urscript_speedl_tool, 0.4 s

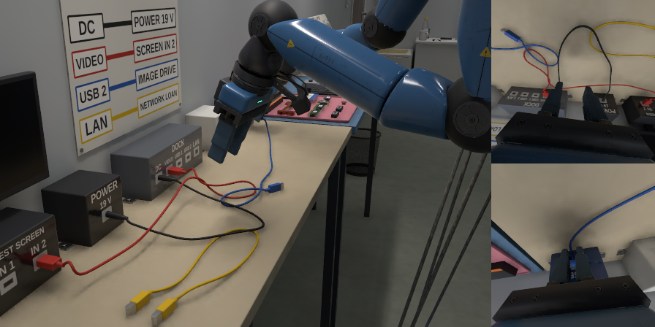R 36 350 1447, -42 90 14, -33 0 -95, 15. L -36 258 821, -35 92 18, -46 0 -89, 40. Base. Camera 389, 0 33 95, 100 0 0

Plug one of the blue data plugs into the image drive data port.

speedl(in_tool([-0.003, -0.001, -0.001, 0.00, -0.01, 0.00]), a=5) # right
rq_move(182) # right
speedl(in_tool([0.005, -0.035, 0.001, 0.03, 0.09, 0.37]), a=5) # left
rq_move(174) # left
set_base([-0.001, 0.000, -0.002])
